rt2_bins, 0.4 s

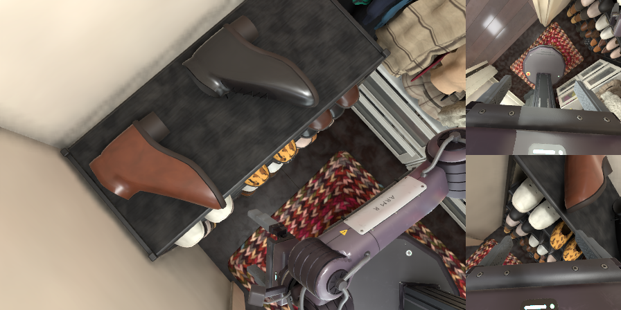R 468 -226 982, 52 -38 -77, 5 -88 47, 110. L 296 35 1169, 0 0 -100, 0 -100 0, 110. Camera 508 -280 1912, 1 -12 -99, -100 -7 -1

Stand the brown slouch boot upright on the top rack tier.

0 161 89 167 159 142 117 0 127 127 129 128 128 128 0
